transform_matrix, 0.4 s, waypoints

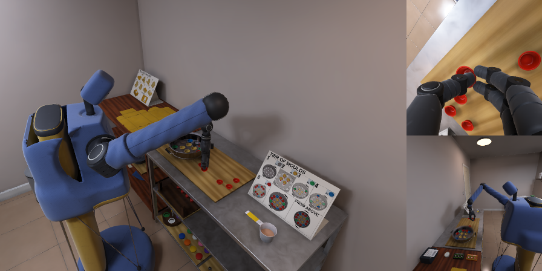R 639 -146 102, -13 -20 -97, 51 82 -24, 0, tips 0 -10 176, 15 9 178, -15 9 178. Base. Camera 60 -1252 1093, 39 76 -52, 90 -44 2
matrix: -0.848 0.514 -0.127 0.639 0.530 0.823 -0.203 -0.146 0.000 -0.239 -0.971 0.102; gripper: 0.000; thumb: 0.000 -0.010 0.176; index: 0.015 0.009 0.178; middle: -0.015 0.009 0.178
base: 0.000 0.000 0.000

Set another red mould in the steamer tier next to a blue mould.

matrix: -0.912 0.395 -0.105 0.622 0.409 0.886 -0.219 -0.067 0.007 -0.243 -0.970 0.139; thumb: 0.000 -0.006 0.175; index: 0.015 0.005 0.177; middle: -0.015 0.006 0.177
